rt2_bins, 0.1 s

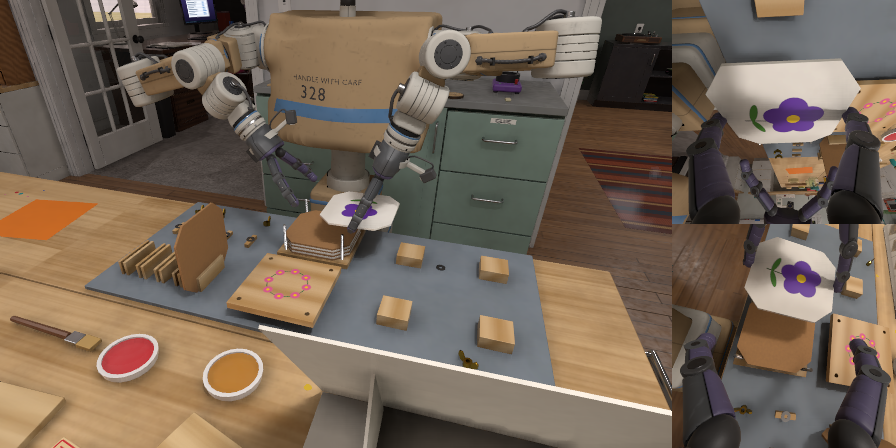R 373 15 133, 1 68 -74, 98 15 14, 126, tips 0 -86 139, 0 85 140. L 375 138 112, 0 -39 -92, 100 0 0, 126, tips 0 77 145, 0 -76 145. Base. Camera 1061 298 482, -83 -26 -50, -30 95 0

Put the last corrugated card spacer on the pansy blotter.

0 131 112 133 130 109 146 0 128 128 128 128 128 128 127 112 127 128 128 128 10 128 128 128 128 128 128 128 128 128
